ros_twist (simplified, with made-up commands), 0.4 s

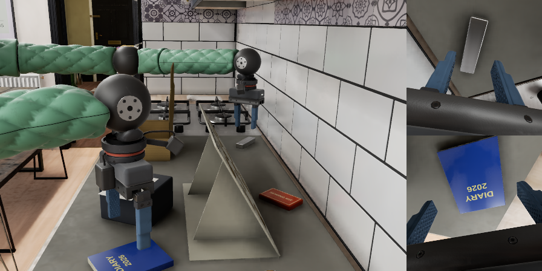R 732 -594 85, 0 0 -100, 52 -85 0, 110. L 1037 83 83, 1 0 -100, -82 58 -1, 49. Base. Camera 826 -1185 414, 5 96 -28, 100 -5 1

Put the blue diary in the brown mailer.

right_twist: {linear: {x: 0.000, y: 0.000, z: -0.011}, angular: {x: 0.00, y: 0.00, z: 0.00}}
right_gripper: {position: 0.110}
left_twist: {linear: {x: 0.000, y: 0.000, z: 0.000}, angular: {x: 0.00, y: 0.00, z: 0.00}}
left_gripper: {position: 0.049}
cmd_vel: {linear: {x: 0.000, y: 0.000}, angular: {z: 0.000}}
